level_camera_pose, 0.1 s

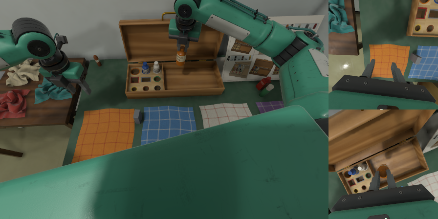R 79 410 515, 5 97 26, 98 0 -19, 20. L -310 428 305, -1 100 0, 100 1 -8, 48. Base. Head -15 62. Camera 1408, 0 89 47, 100 0 0
R520603379505597526598500481020 L422607326499600500600501492048 B500500500 E500500

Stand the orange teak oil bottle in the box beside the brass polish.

R508602380502596526599500490000
